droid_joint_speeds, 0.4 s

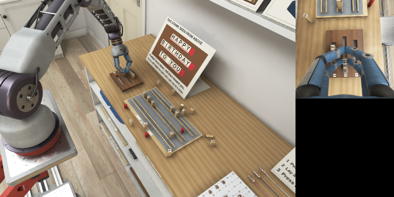R joints -41 66 74 -23 60 -124, 709 333 69, 0 -45 -90, -100 0 0, 0, tips 18 -6 145, 18 5 145, -18 11 147, -18 -12 147. Torso joints 540. Base. Camera 294 -554 834, 38 59 -72, 85 -53 1

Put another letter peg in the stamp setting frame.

[-0.02, 0.02, 0.05, -0.07, -0.11, 0.10, 1.00, 0.000, 0.000, 0.000, 0.000, 0.000, 0.000, 0.000, 0.000, 0.000, 0.000, 0.000, 0.000, 0.000, 0.000, 0.000, 0.000]
